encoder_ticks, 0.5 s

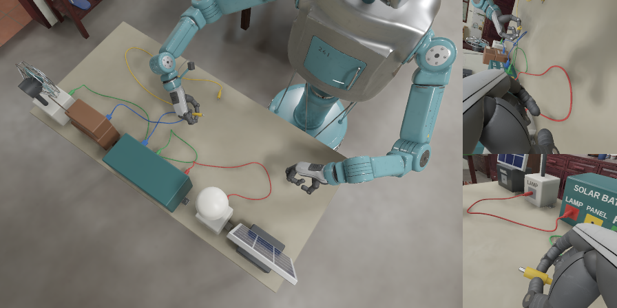R joints 51 56 -37 78 106 -66 -16, 545 -305 808, -27 50 -82, 88 47 -1, 2, tips 18 34 106, 19 57 107, 7 45 63. L joints 56 27 -31 100 63 -80 -58, 585 124 867, 45 0 -89, 0 100 0, 12, tips 17 -28 106, 17 -66 107, 6 -43 74. Torso joints 204. Base. Camera 911 80 1841, -29 -18 -94, -57 82 1
2631,2681,1628,2930,3255,1297,1862,2,18,34,106,19,57,107,7,45,63,2684,2358,1698,3191,2764,1143,1390,12,17,-28,106,17,-66,107,6,-43,74,204,0,0,2048

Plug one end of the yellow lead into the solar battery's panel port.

2603,2757,1582,3162,2886,1545,2525,0,18,41,103,20,50,103,7,45,63,2684,2358,1698,3191,2763,1143,1390,12,17,-28,106,17,-66,108,6,-43,74,204,0,0,2048
